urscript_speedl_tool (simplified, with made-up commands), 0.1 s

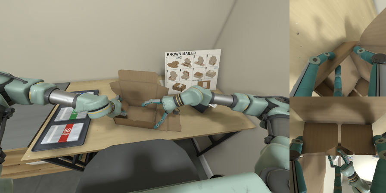R 33 450 330, -82 57 7, -36 -41 -84, 142, tips 0 -90 141, 83 48 138, -48 28 152. L -152 470 353, 7 82 56, 9 -57 82, 53, tips 0 54 146, 16 -8 148, -27 -14 148. Base. Camera 527, 0 72 70, 100 0 0

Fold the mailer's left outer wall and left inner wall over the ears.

right: speedl(in_tool([0.000, 0.000, 0.000, 0.00, 0.00, 0.00]), a=5)
right: rq_move(22)
right: set_thumb([0.000, 0.000, 0.000])
right: set_index([0.000, 0.010, 0.000])
right: set_middle([-0.009, 0.010, 0.000])
left: speedl(in_tool([0.000, 0.000, 0.000, 0.00, 0.00, 0.00]), a=5)
left: rq_move(194)
left: set_thumb([0.000, 0.000, 0.000])
left: set_index([-0.012, -0.004, -0.004])
left: set_middle([0.000, 0.000, 0.000])
set_base([0.000, 0.000, 0.00])
